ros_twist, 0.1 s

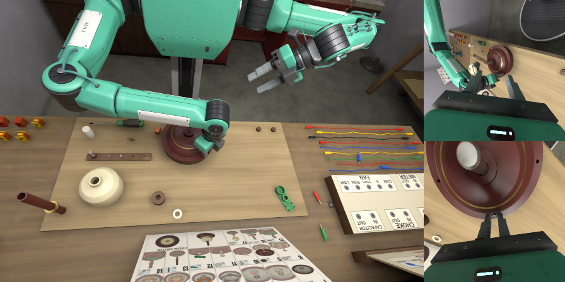R 535 70 69, 0 0 -100, -71 70 0, 16. L 408 204 288, 2 -71 -70, 0 70 -71, 56. Base. Camera 848 -26 694, -49 16 -86, 6 99 15

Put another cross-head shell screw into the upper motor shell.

right_twist: {linear: {x: 0.016, y: -0.026, z: 0.111}, angular: {x: 0.00, y: 0.00, z: -0.26}}
right_gripper: {position: 0.016}
left_twist: {linear: {x: 0.000, y: 0.000, z: 0.000}, angular: {x: 0.00, y: 0.00, z: 0.00}}
left_gripper: {position: 0.056}
cmd_vel: {linear: {x: 0.000, y: 0.000}, angular: {z: 0.00}}
